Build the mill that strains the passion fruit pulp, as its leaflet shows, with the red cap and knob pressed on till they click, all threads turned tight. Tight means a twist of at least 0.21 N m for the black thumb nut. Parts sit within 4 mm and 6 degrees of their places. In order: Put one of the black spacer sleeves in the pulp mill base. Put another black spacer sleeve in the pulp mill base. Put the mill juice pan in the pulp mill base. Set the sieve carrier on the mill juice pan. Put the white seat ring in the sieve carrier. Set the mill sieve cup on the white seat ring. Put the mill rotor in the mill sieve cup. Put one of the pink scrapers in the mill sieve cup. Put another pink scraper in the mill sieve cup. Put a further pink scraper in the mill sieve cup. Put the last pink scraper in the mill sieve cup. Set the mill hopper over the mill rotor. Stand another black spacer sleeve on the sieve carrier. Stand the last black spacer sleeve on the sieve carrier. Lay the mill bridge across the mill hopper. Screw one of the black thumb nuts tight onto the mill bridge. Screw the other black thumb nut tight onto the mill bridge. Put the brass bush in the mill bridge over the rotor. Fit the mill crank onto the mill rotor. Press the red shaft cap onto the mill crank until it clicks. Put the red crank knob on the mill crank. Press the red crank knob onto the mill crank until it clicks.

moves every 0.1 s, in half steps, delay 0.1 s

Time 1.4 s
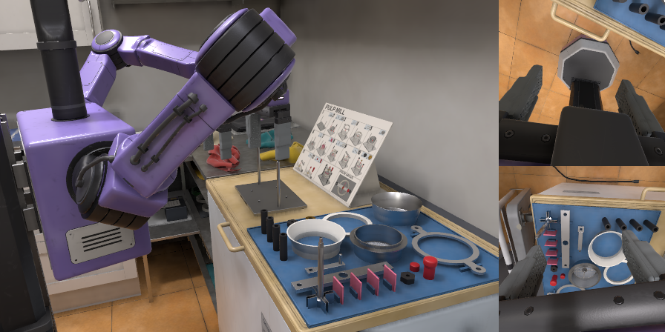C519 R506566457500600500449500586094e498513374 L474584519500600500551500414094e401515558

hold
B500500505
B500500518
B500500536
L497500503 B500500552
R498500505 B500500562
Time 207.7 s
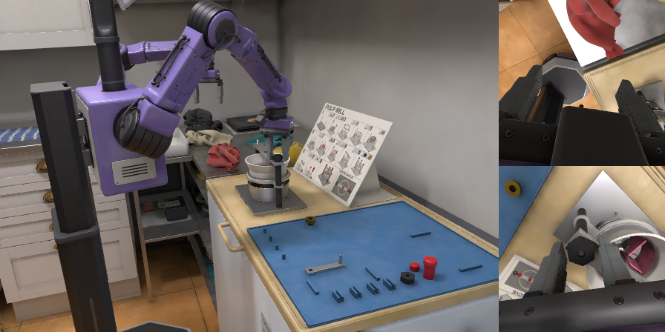C519 R517603558500600500406500535041e479502499 L455576672500600500595500469094e372526660

R499500498500366500500
R500500500500362500500e528522471
R500500500500362500500
R500500500500362500500
R500500500500362500500
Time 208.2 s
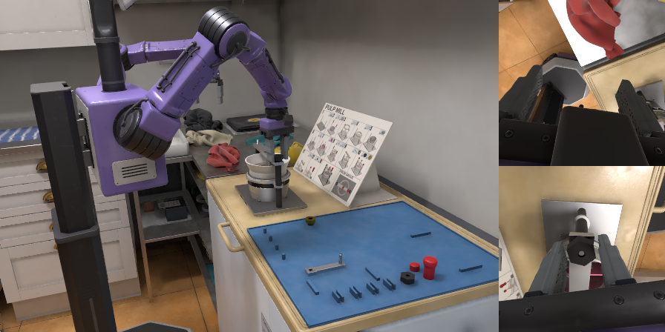C519 R517603558500600500418500443041e485507492 L455576672500600500595500469094e372526660

R500500500500362500500
R500500500500362500500e519518481
R500500500500362500500
R500500500500362500500
R500500500501362502500
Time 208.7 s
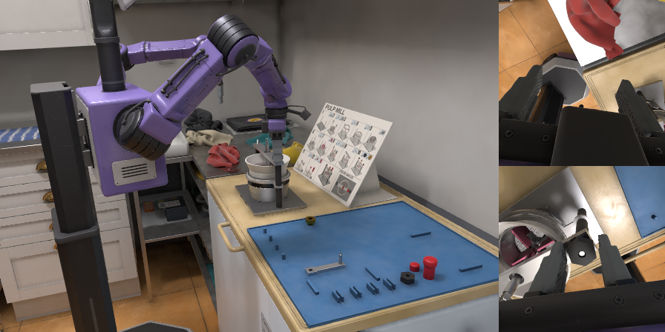C519 R517603558500600500504500400041e490511488 L455576672500600500595500469094e372526660

R500500500501362502500
R500498500503362501500e513514487
R500500500502362499500
R500500500502362499500
R499500498500362500500
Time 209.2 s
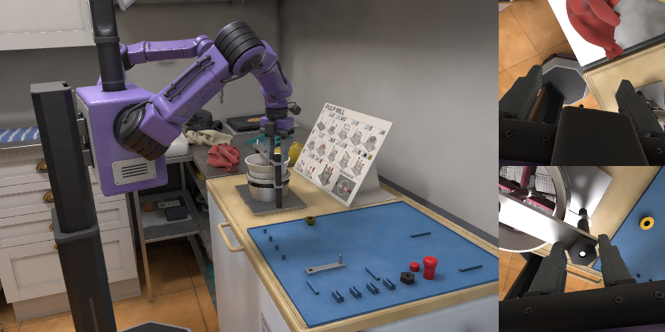C519 R517603558499600500586501450041e494515485 L455576672500600500595500469094e372526660

R500500500500362500500
R500500500500362500500
R500500500500362500500
R500500500500362500500e505508496
R500500500500362500500
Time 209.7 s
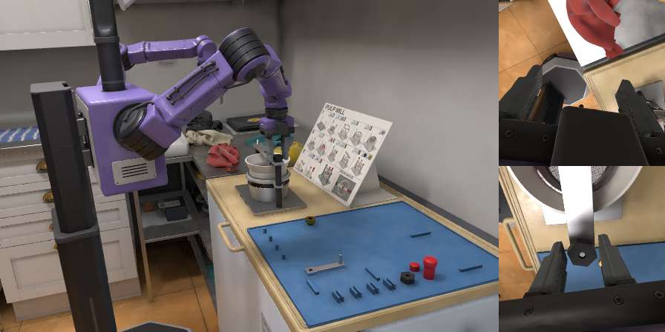C519 R517603558500600500589500545041e496518483 L455576672500600500595500469094e372526660

R500500500501362502500
R499500498501362502500
R501500497500370500500
R500500500500406500500
hold
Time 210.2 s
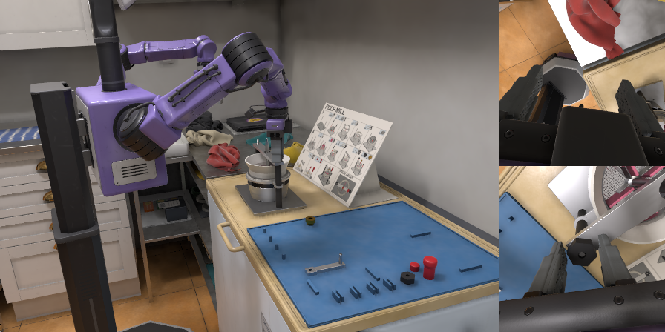C519 R517603558500600500512500599041e498520481 L455576672500600500595500469094e372526660

hold
hold
hold
hold
R499500498500504500460
R500500500500514500500
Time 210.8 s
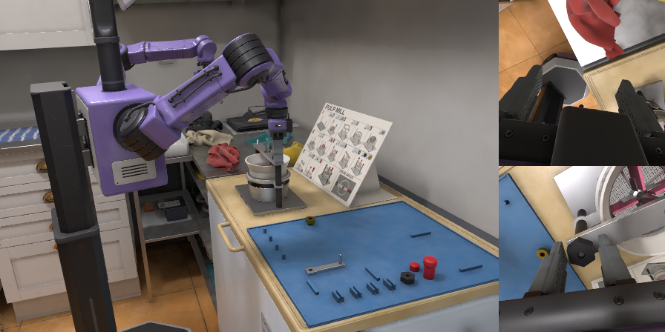C519 R517603558500600499499501600041e498521481 L455576672500600500595500469094e372526660

R500500500500550500500
R500500500500592500500e493490504
R500500500500622500500
R500500500500634500500
R500500500500636500500
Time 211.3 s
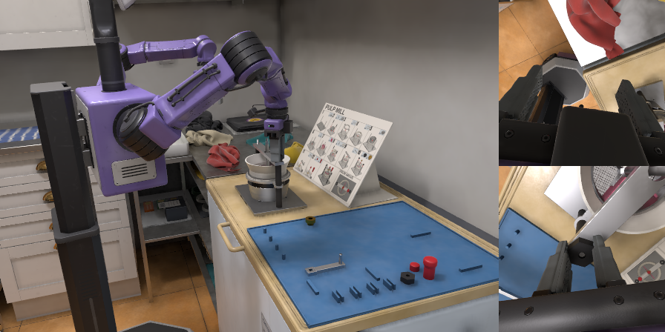C519 R517603558499600500549501587029e497520482 L455576672500600500595500469094e372526660

R500500500500636500500
R500500500500638500500e490486508
R500500500498638501500
R500500500498638501500
R500500500498638501500
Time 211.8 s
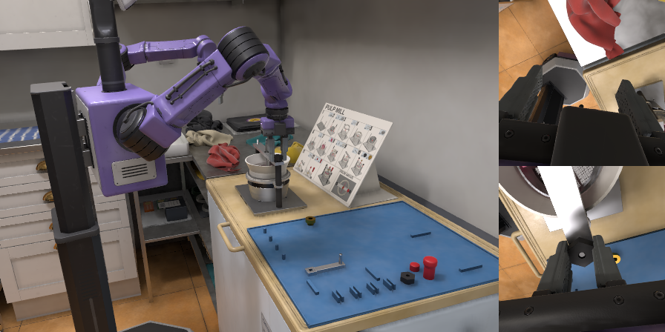C519 R517603558499600500600501507029e496518483 L455576672500600500595500469094e372526660

R498500501498638501500
R498500501498638501500e487482511
R497500499498638501500
R498500501498638501500
R498500501498638501500
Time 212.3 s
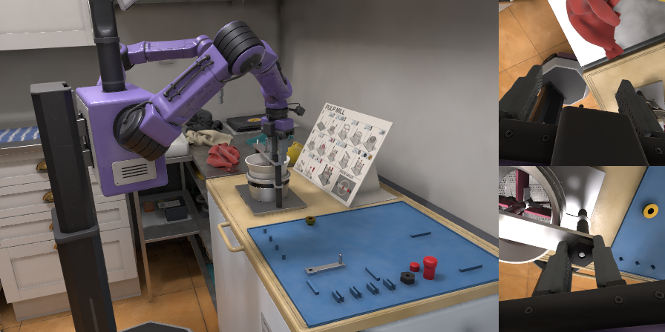C519 R517603558500600501560501420029e493515485 L455576672500600500595500469094e372526660

R498500501498638501500e483478519
R498500501498638501500
R498500501498638501500
R498500501498636501500
R498500501498636501500e477478525
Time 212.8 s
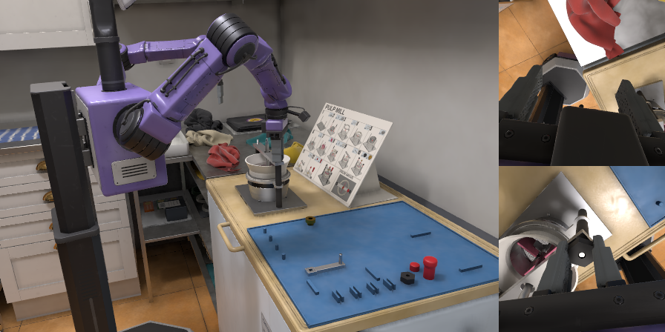C519 R517603558500600501465501406029e490511488 L455576672500600500595500469094e372526660

R498500501498638501500
R498500501499638503500
R498500501499638503500e471478531
R498500501500630500500
R499500503500596500500
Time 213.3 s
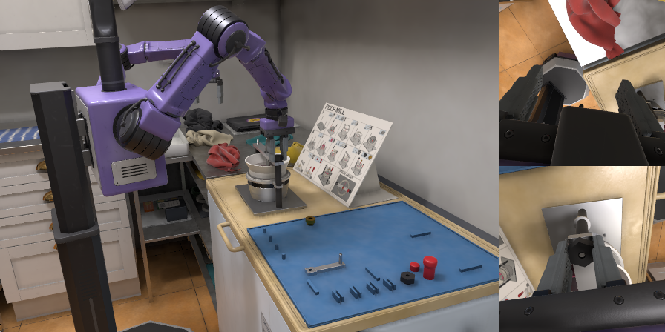C519 R517603558500600500403501477029e485506493 L455576672500600500595500469094e372526660

hold
hold
hold
hold
hold
R499498503500504500515
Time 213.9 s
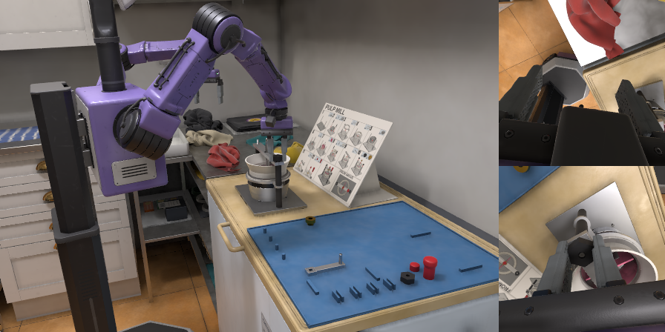C519 R517603558500600500400500507029e482504496 L455576672500600500595500469094e372526660

hold
hold
hold
hold
hold
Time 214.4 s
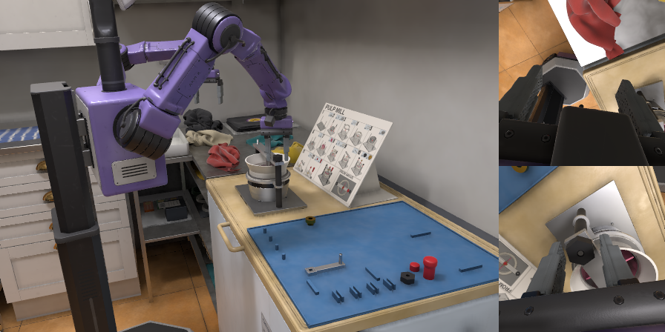C519 R517603558500600500400500509044e482504496 L455576672500600500595500469094e372526660

hold
R500482500
R502466495500498500500
R512458479500490500500
R524464458500480500500
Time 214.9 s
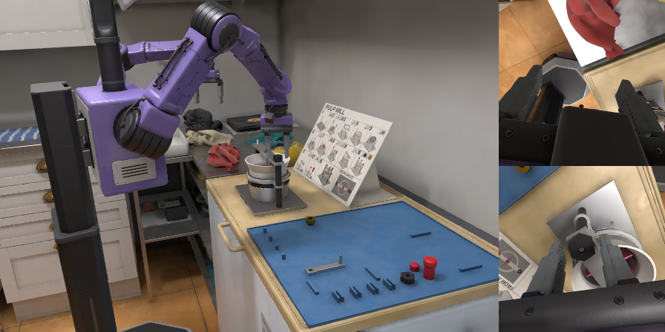C519 R517600558500600500400500509044e481503495 L455576672500600500595500469094e372526660

R540476433501468502500
R554490412501460502500
R562500398498456501500
R565508393498454501500
R564514391498454501500
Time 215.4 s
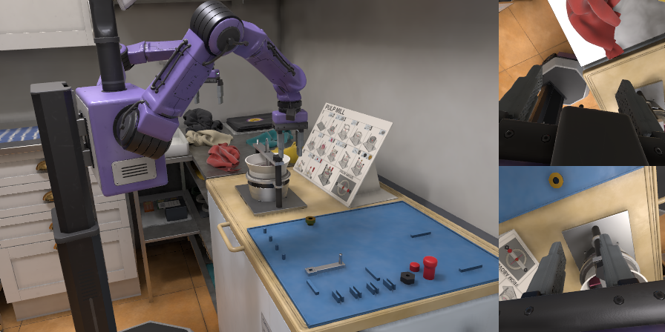C519 R528596540500600500402500480044e483505479 L455576672500600500595500469094e372526660

R564516391500452500500
R564520391499452498500e508526438
R567522392499452498500e508526444
R567524392499454498500
R565526393498454501500
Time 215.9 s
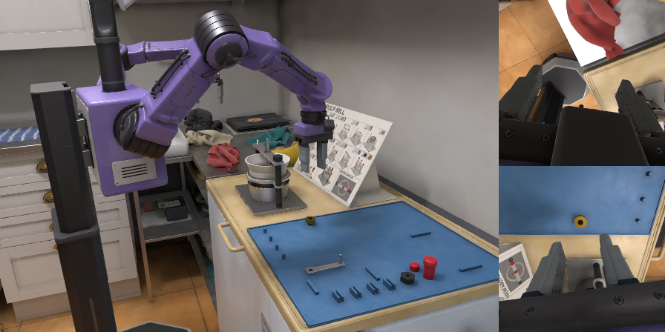C519 R542600518500600500414500448044e486511466 L455576672500600500595500469094e372526660

R565528393498454501500
R565530393498452501500
R565532393499452498500
R563534394499452498500
R563536396499454498500
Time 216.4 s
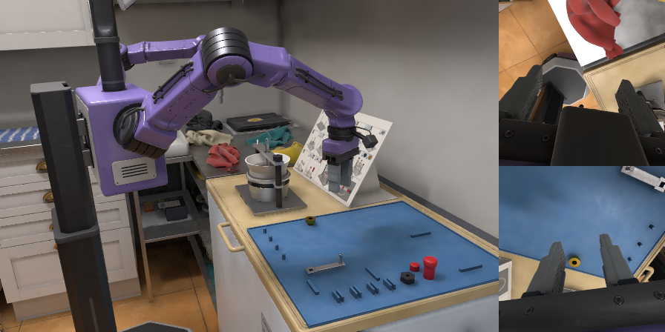C519 R555606498499600500434500425044e488518458 L455576672500600500595500469094e372526660

R563538396499452498500
R562542398499452498500
R562546398500452500500
R560548399500454500500
R561552401499454498500
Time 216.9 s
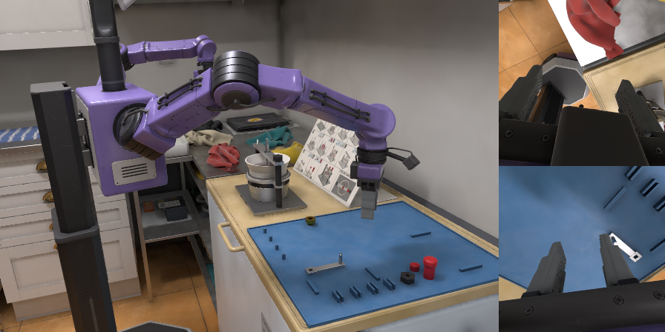C519 R568614476499600500464500407044e493528453 L455576672500600500595500469094e372526660

R558560404499452498500
R555566409499452498500
R549574420499454498500
R542576433499458498500
R529568456499466498500
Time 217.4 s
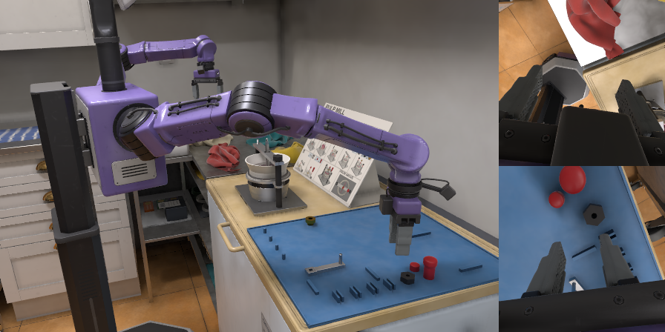C519 R580629456499600500500500400044e501546456 L455576672500600500595500469094e372526660

R519554476499476498500
R510534492499486498500
hold
hold
hold
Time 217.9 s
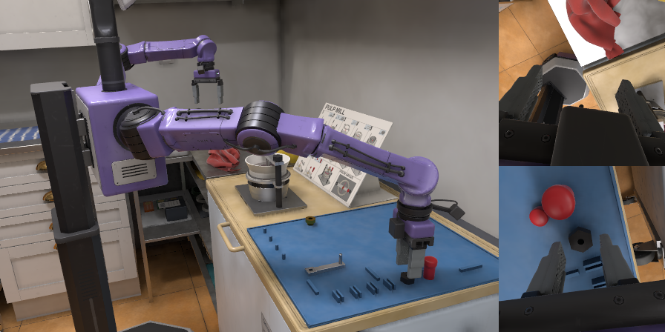C519 R582636453499600500511500401044e504553458 L455576672500600500595500469094e372526660

hold
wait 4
R499514503
R501530502
R501540502
R502538499
